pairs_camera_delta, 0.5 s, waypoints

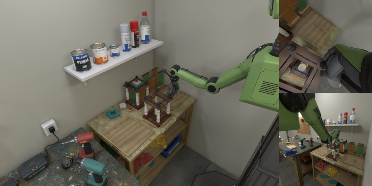R 243 15 1380, -37 91 19, 63 10 77, 37, tips 16 21 124, 24 73 125, 7 73 125, -10 40 66. Base. Camera 1067, -5 -81 -58

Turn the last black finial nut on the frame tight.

position x=-4 y=+0 z=+1 rotation rx=-3.9 ry=-52.9 rz=-39.5 grip=+1 thumb thumb_x=+0 thumb_y=+0 thumb_z=+0 index index_x=+0 index_y=+0 index_z=+0 middle middle_x=+0 middle_y=+0 middle_z=+0 ring ring_x=+0 ring_y=+0 ring_z=+0 | base forward=+0 left=+0 turn_left=+0.0
